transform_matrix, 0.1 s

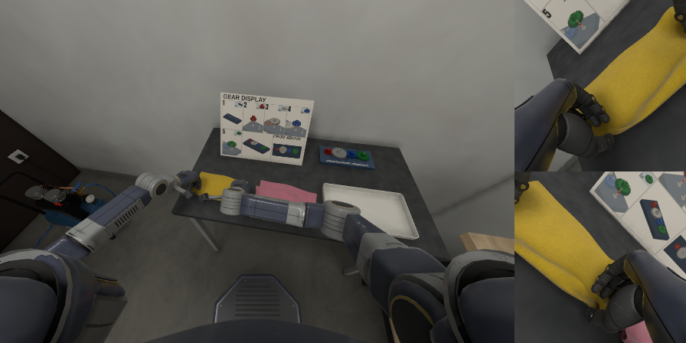R 461 83 16, 4 -1 -100, 100 -2 4, 20, tips 15 24 125, 21 60 126, 4 59 125, -12 60 122, -28 65 110. L 502 271 16, 4 -1 -100, -93 36 -4, 16, tips 15 -27 125, 21 -57 126, 4 -59 125, -12 -58 122, -28 -63 109. Base. Head 0 53. Camera 106 2 668, 61 0 -80, 0 -100 0
right matrix: 0.023 0.999 0.036 0.461 1.000 -0.023 -0.011 0.083 -0.010 0.036 -0.999 0.016; gripper: 0.020; thumb: 0.015 0.024 0.125; index: 0.021 0.060 0.126; middle: 0.004 0.059 0.125; ring: -0.012 0.060 0.122; little: -0.028 0.065 0.110
left matrix: -0.361 -0.932 0.038 0.502 -0.933 0.361 -0.010 0.271 -0.005 -0.039 -0.999 0.016; gripper: 0.016; thumb: 0.015 -0.027 0.125; index: 0.021 -0.057 0.126; middle: 0.004 -0.059 0.125; ring: -0.012 -0.058 0.122; little: -0.028 -0.063 0.109
base: 0.000 0.000 0.000
head: 0.001 0.919

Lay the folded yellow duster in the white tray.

right matrix: 0.025 0.999 0.039 0.466 1.000 -0.024 -0.013 0.081 -0.012 0.040 -0.999 0.015; gripper: 0.007; thumb: 0.015 0.033 0.124; index: 0.021 0.054 0.126; middle: 0.004 0.054 0.125; ring: -0.012 0.055 0.122; little: -0.028 0.059 0.110
left matrix: -0.360 -0.932 0.040 0.507 -0.933 0.360 -0.010 0.271 -0.005 -0.041 -0.999 0.015; gripper: 0.003; thumb: 0.015 -0.036 0.124; index: 0.021 -0.051 0.126; middle: 0.004 -0.054 0.125; ring: -0.012 -0.053 0.122; little: -0.028 -0.057 0.109
